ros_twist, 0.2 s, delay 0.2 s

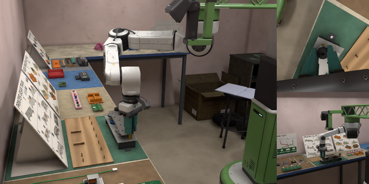R 664 187 80, 0 0 -100, 71 71 0, 23. Base. Camera 806 1259 626, -15 -93 -34, -99 15 2

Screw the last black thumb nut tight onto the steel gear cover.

twist: {linear: {x: 0.000, y: 0.000, z: 0.000}, angular: {x: 0.00, y: 0.00, z: -1.93}}
gripper: {position: 0.000}
cmd_vel: {linear: {x: 0.000, y: 0.000}, angular: {z: 0.00}}
